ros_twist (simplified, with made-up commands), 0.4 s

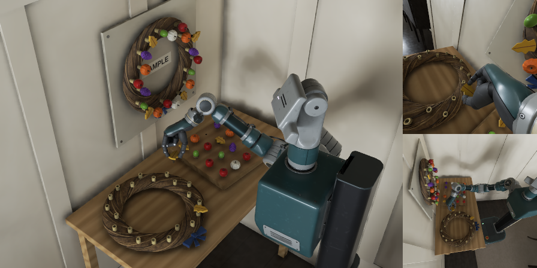R 577 -157 152, -13 32 -94, 89 46 3, 18, tips 15 23 124, 15 68 125, 6 44 65, -10 41 58, -22 41 53. Base. Camera -247 903 1317, 43 -65 -62, -83 -56 0

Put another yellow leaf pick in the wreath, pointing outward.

twist: {linear: {x: 0.071, y: 0.000, z: -0.029}, angular: {x: 0.01, y: 0.00, z: 0.31}}
gripper: {position: 0.003}
thumb: {thumb_x: 0.000, thumb_y: 0.000, thumb_z: 0.000}
index: {index_x: 0.000, index_y: 0.000, index_z: 0.000}
middle: {middle_x: 0.000, middle_y: 0.000, middle_z: 0.000}
ring: {ring_x: 0.000, ring_y: 0.000, ring_z: 0.000}
little: {little_x: 0.000, little_y: 0.000, little_z: 0.000}
cmd_vel: {linear: {x: 0.000, y: 0.000}, angular: {z: 0.000}}
